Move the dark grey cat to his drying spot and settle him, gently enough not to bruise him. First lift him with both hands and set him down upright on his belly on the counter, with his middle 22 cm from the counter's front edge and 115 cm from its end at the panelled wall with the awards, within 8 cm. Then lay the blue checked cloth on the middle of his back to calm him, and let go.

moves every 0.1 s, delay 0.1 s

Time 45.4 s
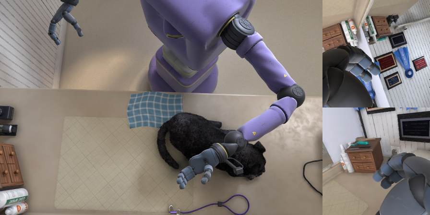C577 R417716365529561426407500463070t517497605i526583606m507583606e412733468 L527700236455431443577438514066t517500605i526419606m507419606e621726312

L471512506523503506500e481481492
L472513508523502506500e481480493
L473514511524502505500e482483494
L474516512524502504500e482483495
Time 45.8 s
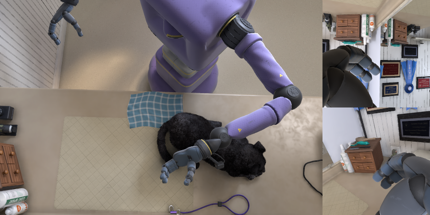C577 R416716365529561426407500463070t517497605i526583606m507583606e412733468 L513707238458453422584447487066t517500605i526419606m507419606e614718309

L475518513524501503500
L476518515524501503500
L477519517524500503500e483490496
L478520518524499502500e481496494
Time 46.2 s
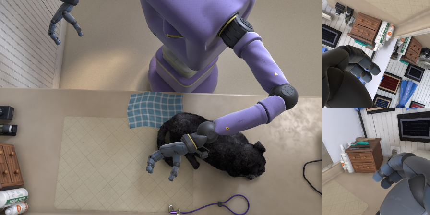C577 R417716365529561426407500463070t517497605i526583606m507583606e412733468 L501716243458481411586460468066t517500605i526419606m507419606e606711308

L479521520525499501500e482499494
L480521522524499500500e481500494
L482522524524499500500
L483523526525498499500
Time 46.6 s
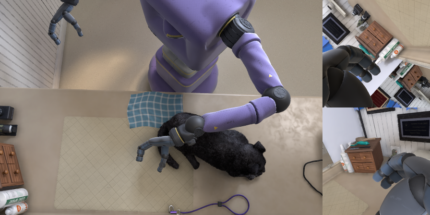C577 R417716365529561426407500463070t517497605i526583606m507583606e412733468 L493725251460511409587474459066t517500605i526419606m507419606e600711305

L484523527524497499500
L485523528524497498500
L487523529524496497500
L488523530524495497500
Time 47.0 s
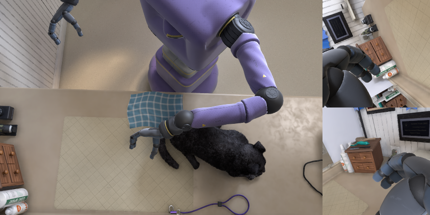C577 R416716365529561426407500463070t517497605i526583606m507583606e412733468 L485739264464548420589491455066t517500605i526419606m507419606e593709304

L489524532524495497500
L490523533523495496500e481496499
L491523535523494495500
L492523535522494495500
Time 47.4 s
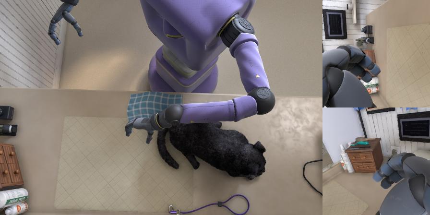C577 R416716365529561426407500463070t517497605i526583606m507583606e412733468 L480750278473575440592501461066t517500605i526419606m507419606e585708303

L493525536523493495500
L493526536522493494500
L493528538522493493500
L495530538522492493500e479506499
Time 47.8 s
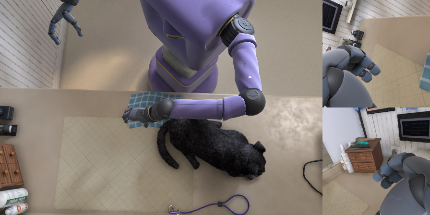C577 R416716365529561426407500463070t517497605i526583606m507583606e412733468 L476763294485593467596505472066t517500605i526419606m507419606e578709303

L496534538521492494500e480508499
L497536535518493494500e479511499
L499535527513495495500
L500530518508497497500
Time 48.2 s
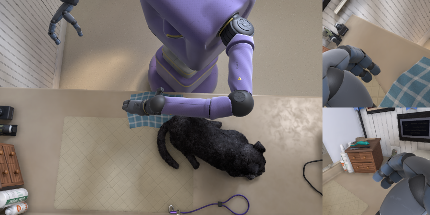C577 R416716365529561426407500463070t517497605i526583606m507583606e412733468 L474779311497600495599502484066t517500605i526419606m507419606e569712302

L502521510504499499500
L503514505
L502507503
hold
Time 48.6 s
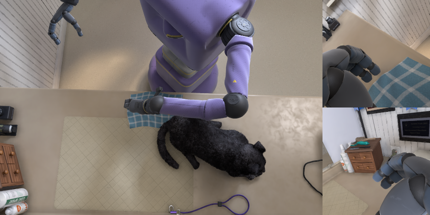C577 R416716365529561426407500463070t517497605i526583606m507583606e412733468 L475788314499600500599501486066t517500605i526419606m507419606e566717302

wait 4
L501499500
hold
L501499500
hold
hold
L501500501
L501505501
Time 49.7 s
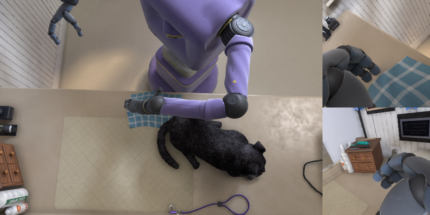C577 R416716365529561426407500463070t517497605i526583606m507583606e412733468 L474788314499600500599501486066t517500605i526419606m507419606e566717302

L501511501
L501515501
L501516501
L501514501
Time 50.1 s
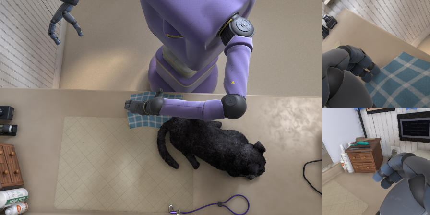C577 R416716365529561426407500463070t517497605i526583606m507583606e412733468 L475793314499600500599501486066t517500605i526419606m507419606e565719301

L501510501
hold
L503508501
L503506501t500497501
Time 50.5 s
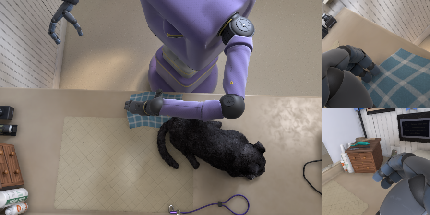C577 R417716365529561426407500463070t517497605i526583606m507583606e412733468 L474795314498600499599502486067t517502605i526420606m507420606e564721301

L503505501501500500500
Lm500499501
L503505501t500496501i500499501
hold
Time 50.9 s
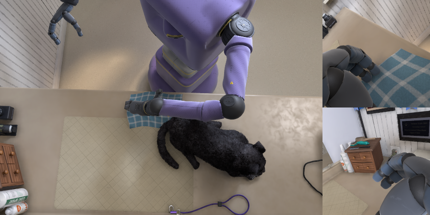C577 R416716365529561426407500463070t517497605i526583606m507583606e412733468 L474795314498600500599502486067t517502605i526420606m507420606e564721301

Lm500499500
Lt500494500i500504500m500504500
L502504501t500495500
hold
L503503501t500494500i500505500m500505500
L503503501
Lt500494500i500505500m500505500
